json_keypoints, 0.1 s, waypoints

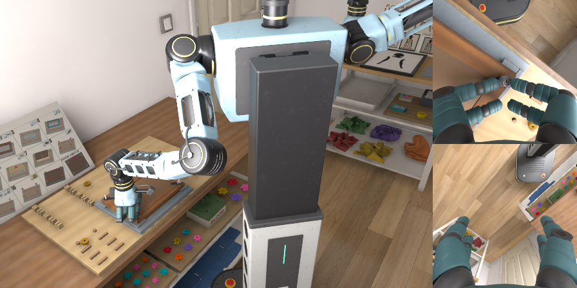R 340 -370 425, 0 0 -100, 0 100 0, 112, tips 19 -66 131, 19 66 131, -19 66 131, -19 -66 131. L 28 454 53, 0 0 -100, -98 17 0, 14, tips 19 15 109, 19 -15 109, -19 -11 109, -19 12 109. Base. Camera -881 272 904, 83 -10 -55, -14 -99 -4
{"right": {"points": [340.2, -370.1, 544.8, 340.1, -435.7, 424.7, 340.1, -304.0, 424.9], "thumb": [18.6, -65.9, 131.1], "index": [18.6, 65.8, 131.2], "middle": [-18.6, 65.8, 131.2], "ring": [-18.6, -65.8, 131.2]}, "left": {"points": [28.7, 453.8, 172.9, 11.6, 456.8, 53.0, 45.1, 450.9, 52.8], "thumb": [18.6, 14.9, 108.6], "index": [18.6, -15.2, 108.6], "middle": [-18.6, -11.2, 108.8], "ring": [-18.6, 11.6, 108.6]}, "base": [0.0, 0.0, 0.000]}

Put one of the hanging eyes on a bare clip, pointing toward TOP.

{"right": {"points": [340.5, -370.1, 544.7, 340.4, -435.8, 424.6, 340.4, -304.1, 424.8], "thumb": [18.6, -65.8, 131.2], "index": [18.6, 65.7, 131.2], "middle": [-18.6, 65.7, 131.2], "ring": [-18.6, -65.7, 131.2]}, "left": {"points": [28.1, 452.7, 175.1, 10.0, 456.7, 55.1, 46.9, 449.8, 55.2], "thumb": [18.6, 16.9, 108.7], "index": [18.6, -17.3, 108.6], "middle": [-18.6, -17.4, 108.9], "ring": [-18.6, 16.7, 108.9]}, "base": [0.5, -0.6, -0.001]}
